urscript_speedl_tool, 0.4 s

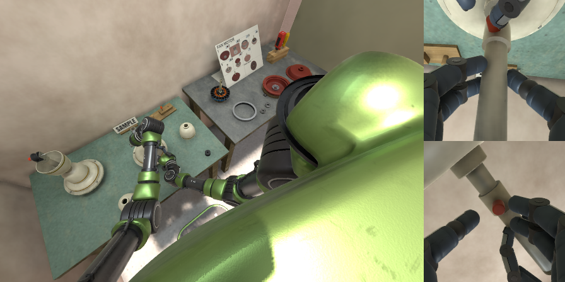R -338 812 403, -83 -4 56, -47 -50 -73, 28, tips 0 -23 145, 12 22 147, -12 22 147. L -377 753 424, -34 85 41, -76 1 -64, 15, tips 0 18 144, 12 -15 146, -12 -14 145. Base. Camera 951, 0 87 48, 100 0 0

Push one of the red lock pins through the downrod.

speedl(in_tool([-0.013, 0.002, -0.055, 0.14, 0.02, -0.03]), a=5) # right
rq_move(109) # right
set_thumb([0.000, -0.062, -0.001]) # right
set_index([0.000, 0.064, 0.000]) # right
set_middle([0.000, 0.062, 0.000]) # right
speedl(in_tool([0.002, 0.001, 0.000, 0.00, 0.00, 0.00]), a=5) # left
rq_move(222) # left
set_thumb([0.000, 0.065, 0.028]) # left
set_index([0.000, -0.058, 0.027]) # left
set_middle([0.000, -0.053, 0.023]) # left
set_base([0.000, 0.000, 0.000])
